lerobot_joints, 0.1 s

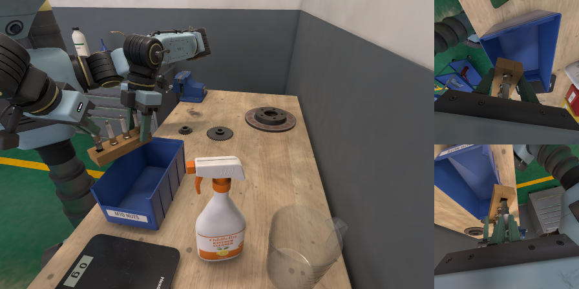R joints 128 -3 -120 73 -7 71 95, 365 131 241, -41 40 -82, -71 -71 1, 9. L joints 124 70 -107 130 114 -77 -16, 333 232 180, 9 -30 -95, 96 27 0, 49. Torso joints 274. Camera 866 133 489, -68 46 -57, 56 83 0
{"right_j1.pos": 127.9, "right_j2.pos": -3.0, "right_j3.pos": -120.2, "right_j4.pos": 72.8, "right_j5.pos": -7.4, "right_j6.pos": 71.5, "right_j7.pos": 94.8, "right_grip.pos": 8, "left_j1.pos": 124.3, "left_j2.pos": 70.2, "left_j3.pos": -106.7, "left_j4.pos": 129.6, "left_j5.pos": 113.6, "left_j6.pos": -77.4, "left_j7.pos": -16.1, "left_grip.pos": 45, "t1.pos": 274.5}

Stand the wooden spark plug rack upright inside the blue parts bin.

{"right_j1.pos": 127.7, "right_j2.pos": -2.9, "right_j3.pos": -120.3, "right_j4.pos": 73.2, "right_j5.pos": -7.5, "right_j6.pos": 71.0, "right_j7.pos": 94.7, "right_grip.pos": 0, "left_j1.pos": 124.3, "left_j2.pos": 70.3, "left_j3.pos": -106.6, "left_j4.pos": 129.6, "left_j5.pos": 113.8, "left_j6.pos": -77.3, "left_j7.pos": -16.2, "left_grip.pos": 36, "t1.pos": 274.5}
